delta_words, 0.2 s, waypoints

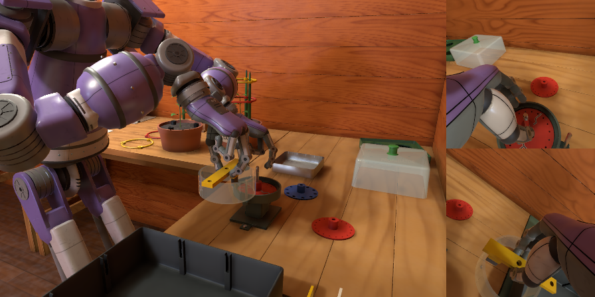R 6 231 612, 0 100 0, 89 0 -45, 17, tips 15 31 124, 24 62 125, 6 62 125, -10 43 56. L 84 294 802, 10 90 -42, -97 -1 -24, 41, tips 15 -19 124, 24 -75 125, 7 -75 125, -10 -40 66. Base. Camera 434, 0 30 95, 100 1 0

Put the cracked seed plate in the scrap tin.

R right 0 tipaway 0 close 15t502519494i498491497m500492496r500500500 L down 30 near 3 tipaway 0t500500500i500500500m500500500r500500499 B500500500
